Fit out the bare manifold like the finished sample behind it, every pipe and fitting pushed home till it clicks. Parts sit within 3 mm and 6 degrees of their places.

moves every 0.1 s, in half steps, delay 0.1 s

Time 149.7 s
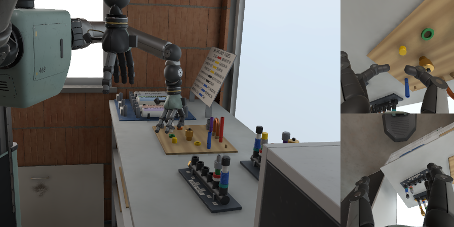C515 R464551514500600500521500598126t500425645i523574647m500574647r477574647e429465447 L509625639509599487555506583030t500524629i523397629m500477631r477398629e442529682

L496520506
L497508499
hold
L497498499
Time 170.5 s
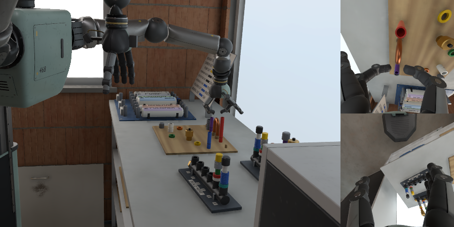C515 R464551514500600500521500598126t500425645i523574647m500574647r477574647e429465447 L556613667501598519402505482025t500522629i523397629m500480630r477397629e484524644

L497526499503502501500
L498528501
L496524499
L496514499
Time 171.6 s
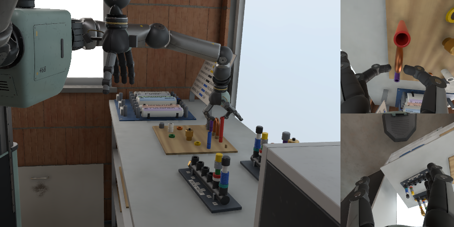C515 R464551514500600500521500598126t500425645i523574647m500574647r477574647e429465447 L556620668501598520402504483025t500522629i523397629m500480630r477397629e485528641

Lt500495500
Lt500496500m500505500
Lt500497500m500505500
Lt500497499m500505500
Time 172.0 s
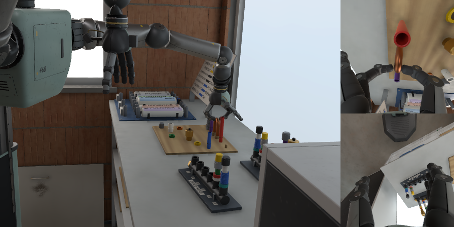C515 R464551514500600500521500598126t500425645i523574647m500574647r477574647e429465447 L556620668501598520402504483014t500517629i523397629m500486630r477397629e485528641

Lt500501499m500502500
Lt500498498i500502502m500505497r500502501
Lt500494496i500506505m500510493r500505504
Lt500490494m500514491r500506505
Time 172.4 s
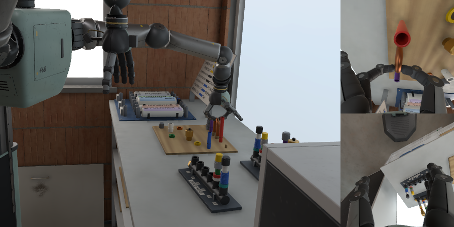C515 R464551514500600500521500598126t500425645i523574647m500574647r477574647e429465447 L556620668501598520402504483010t500516629i523399631m500489630r477400631e485528641

L495490497i500506505r500506505
L495476497t500490495i500506505m500515492r500506505
L495462497t500491495i500506505m500513493r500507505
L494454496t500494497i500507505m500508496r500507504
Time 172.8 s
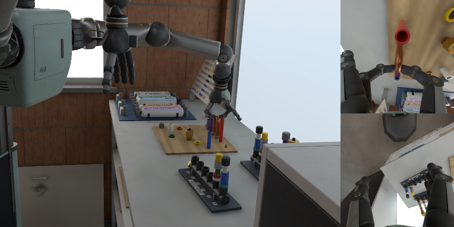C515 R464551514500600500521500598126t500425645i523574647m500574647r477574647e429465447 L556617668501598520402504483010t500516629i523406637m500489630r477407637e485526642

L496436493t500493497m500510495r500507504
L495416491t500492496m500512493r500507504
L493402485500504500500t500491495i500503502m500513492r500507504
L490394476500510500500m500515491r500507504
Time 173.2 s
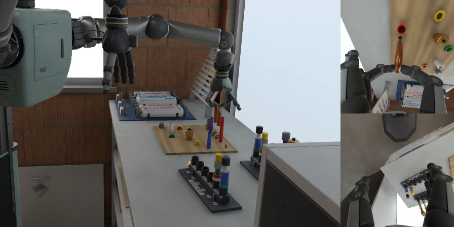C515 R464551514500600500521500598126t500425645i523574647m500574647r477574647e429465447 L556600666502598520401505484010t500516629i523412640m500488630r477416642e483517644

L488402464500520500500t500490494m500515490r500506503
L489416453500530500500t500489494m500516490
L486438446500536500500r500503501
L484456440500538500500
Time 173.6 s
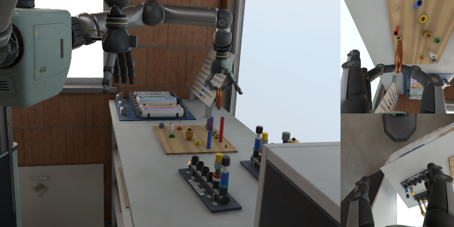C515 R464551514500600500521500598126t500425645i523574647m500574647r477574647e429465447 L555582657506598519400505505010t500516629i523413642m500488630r477421645e478504648

L484472438501538502500e486470502
L485484435500538500500
L486494437500536500500
L487502441498538501500
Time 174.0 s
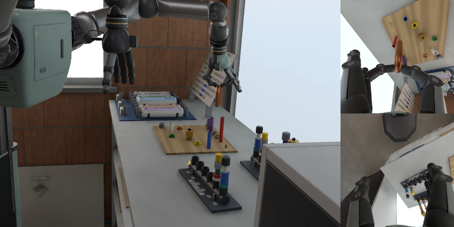C515 R464551514500600500521500598126t500425645i523574647m500574647r477574647e429465447 L552579643511598517406505533010t500515629i523413642m500488631r477423645e474500651

L487504443498538501500
L488506445500538500500
L486506446500538500500
L487506449500538500500e499496498
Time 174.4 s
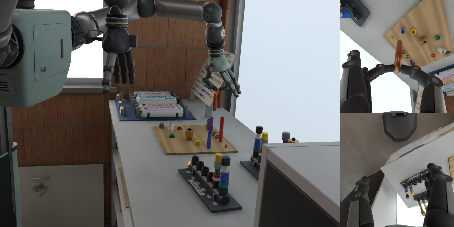C515 R464551514500600500521500598126t500425645i523574647m500574647r477574647e429465447 L550581632515598513419504559010t500515629i523413642m500488631r477423645e473500652

L487504449499538498500e499494498
L487504449500538500500
L487506449500538500500
L488506451498536501500
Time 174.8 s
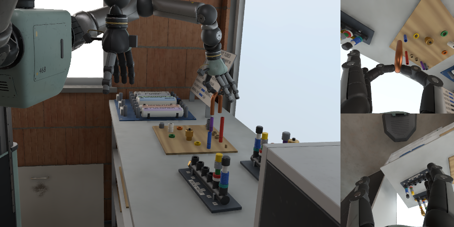C515 R464551514500600500521500598126t500425645i523574647m500574647r477574647e429465447 L548582622518598509437505577010t500515629i523413642m500488631r477423645e473499652

L489506453498536501500
L489504453500538500500
L488504451499538498500
L489504453499538498500
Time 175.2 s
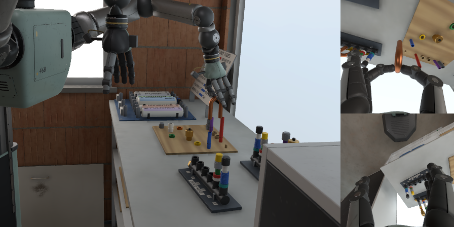C515 R464551514500600500521500598126t500425645i523574647m500574647r477574647e429465447 L546584610520598502465505593010t500515629i523413642m500488631r477423645e473499652

L489504455500538500500e508494485
L489504453500536500500e509492482
L489504453500536500500
L488506451500538500500
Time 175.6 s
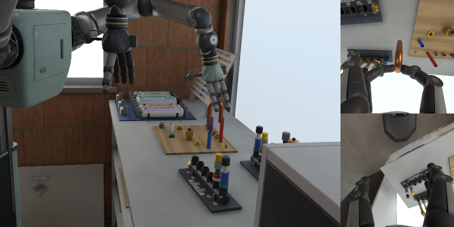C515 R464551514500600500521500598126t500425645i523574647m500574647r477574647e429465447 L544586600520598497493505600010t500515629i523413642m500488631r477423645e475498649

L491506453500538500500
L490504451499538498500
L488504451499538498500
L488506451500538500500
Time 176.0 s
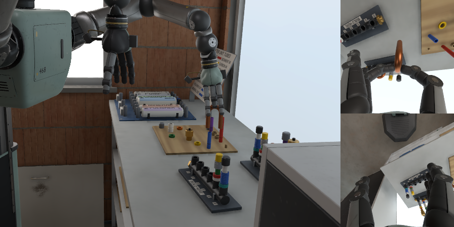C515 R464551514500600500521500598126t500425645i523574647m500574647r477574647e429465447 L542587590519598491522505597010t500515629i523413642m500488631r477423645e477498646

L488506451500538500500
L489506449500538500500e515494470
L489506449500538500500e515492468
L489506449500536500500
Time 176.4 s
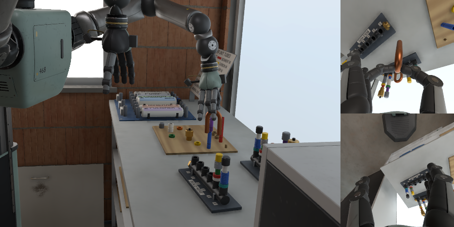C515 R464551514500600500521500598126t500425645i523574647m500574647r477574647e429465447 L541589580515598487546505589010t500515629i523413642m500488631r477423645e479498642

L488506445500538500500
L488506445499538498500
L488506445499536498500
L487506441500536500500
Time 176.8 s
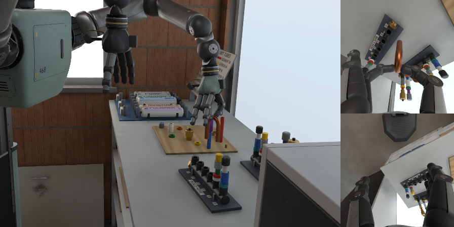C515 R464551514500600500521500598126t500425645i523574647m500574647r477574647e429465447 L538591567511598482571505570010t500515629i523413642m500488631r477423645e483497634

L486508437500538500500
L487510435500538500500e518498446
L486512431500538500500e518500439
L485514429499534498500e517504437
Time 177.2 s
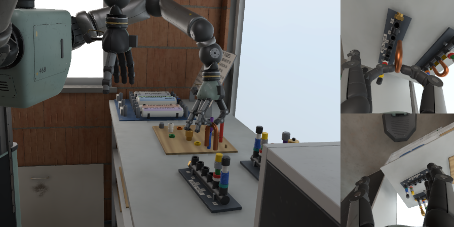C515 R464551514500600500521500598126t500425645i523574647m500574647r477574647e429465447 L536594553505598480588505546010t500515629i523413642m500488631r477423645e487497622

L486516433499530498500
L487516441500526500500
L489516455500518500500
L494514475
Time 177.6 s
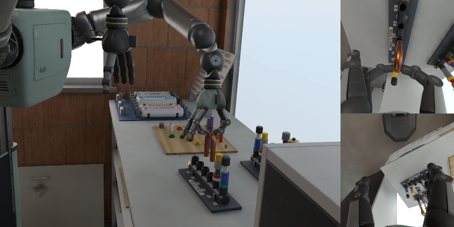C515 R464551513500600500521500598126t500425645i523574647m500574647r477574647e429465447 L534598540501598480596505529010t500515629i523413642m500488631r477423645e489499611

L494510489497504499500
hold
L498498501500500500500
hold
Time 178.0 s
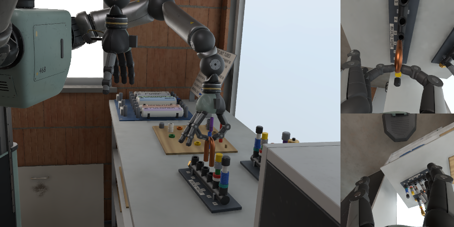C515 R464551514500600500521500598126t500425645i523574647m500574647r477574647e429465447 L533600538501598479596505527010t500515629i523413642m500488631r477423645e490500610

hold
Lt500484490i500498499m500524482r500498499
Lt500480486m500530475
Lt500479485m500531474r500499500
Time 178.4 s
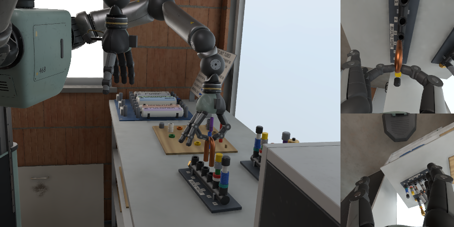C515 R464551513500600500521500598126t500425645i523574647m500574647r477574647e429465447 L533600538501598479596505527010t500515629i523412641m500488630r477422645e490500610

hold
Lm500531473r500501501
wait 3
L499498503
L499498504
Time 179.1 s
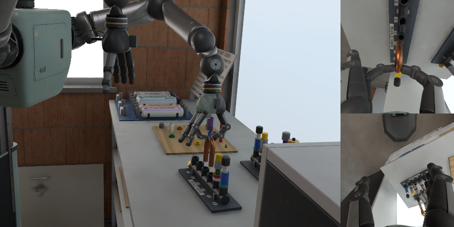C515 R464551513500600500521500598126t500425645i523574647m500574647r477574647e429465447 L533600538501598479596505527009t500515630i523411640m500489631r477422645e490500610

hold
L498498501
hold
hold
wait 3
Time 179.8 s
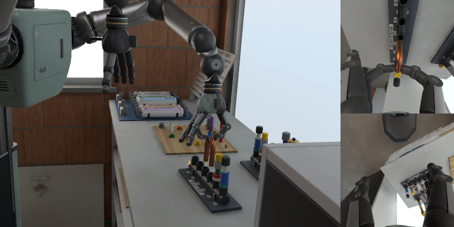C515 R464551513500600500521500598126t500425645i523574647m500574647r477574647e429465447 L534600539501598479596505527009t500515630i523411640m500489631r477422645e490500610

L496508501502498499500
L497518503505498496500
L497522503504498494500
L498522501505498496500
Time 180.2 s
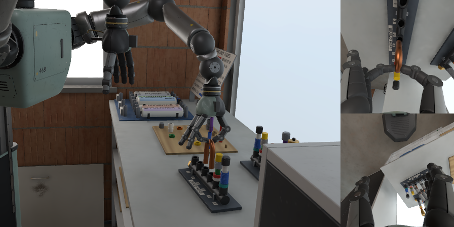C515 R464551513500600500521500598126t500425645i523574647m500574647r477574647e429465447 L534603539503598482596502529009t500515630i523411640m500489631r477422645e490501609

L498520501
L498516501
L498512501
L496510501
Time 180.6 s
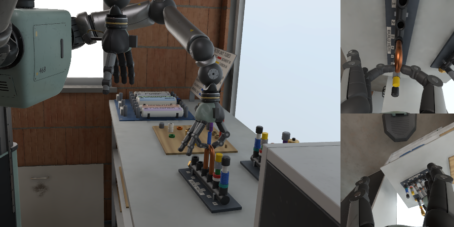C515 R464551513500600500521500598126t500425645i523574647m500574647r477574647e429465447 L534607539504599483596501529009t500515630i523411640m500489631r477422645e491503608

hold
hold
L498498501
hold
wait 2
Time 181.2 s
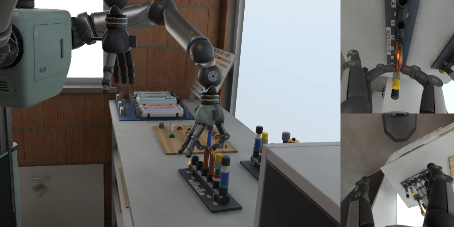C515 R464551513500600500521500598126t500425645i523574647m500574647r477574647e429465447 L534608539504599483596501529009t500515630i523411640m500489631r477422645e491504608

L498510501t500488493m500518489
L498520501t500499500m500501500
L498514501t500501500m500499500
hold
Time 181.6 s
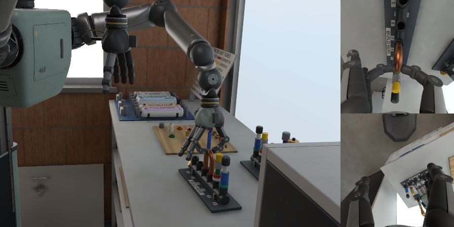C515 R464551513500600500521500598126t500425645i523574647m500574647r477574647e429465447 L534611539504598483596501529010t500516630i523411640m500488631r477422645e492506607

Lt500502500m500499500
Lt500502500m500499500
L496500501t500506500i500499499m500495500r500498499
L496498501t500507499i500493495m500492499r500487493
L498488501498500501500t500504499i500491493m500494499r500483490
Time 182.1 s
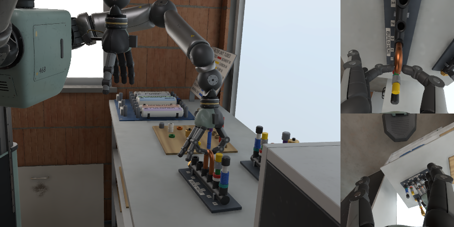C515 R464551513500600500521500598126t500425645i523574647m500574647r477574647e429465447 L533611539504599483596501529020t500521630i523411640m500483631r477418644e492506607

L498478501497500503500t500501499i500492494m500497500r500483489
L497478499497502505500t500499500r500489492
L496484499497502505500i500490492m500501500r500492493
Lm500501500r500495495
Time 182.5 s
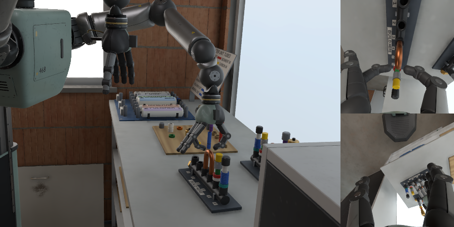C515 R464551514500600500521500598126t500425645i523574647m500574647r477574647e429465447 L533608539501598481596505528024t500522629i523405636m500480630r477401633e491505609

L498496501498500501500t500499500
hold
hold
Lr500499500
